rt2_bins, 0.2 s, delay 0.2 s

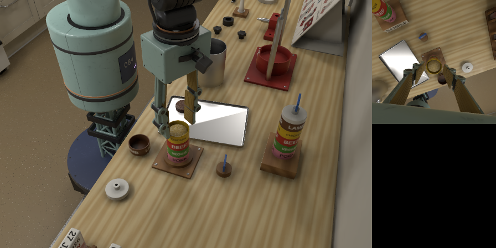R 481 -387 143, 0 0 -100, -51 -86 0, 66. Camera 702 -941 734, -24 66 -71, 94 34 1

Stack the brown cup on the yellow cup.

0 125 128 135 128 128 130 145
